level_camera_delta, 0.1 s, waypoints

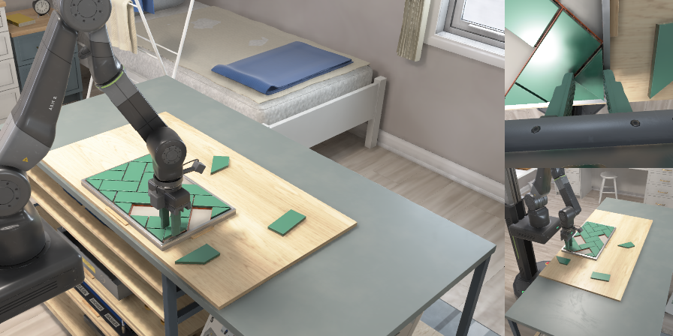R -174 918 1216, 0 100 0, 68 0 -73, 33. Base. Camera 970, 2 52 85, 100 -3 0

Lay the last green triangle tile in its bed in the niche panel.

R500505500500500500510 B499500500
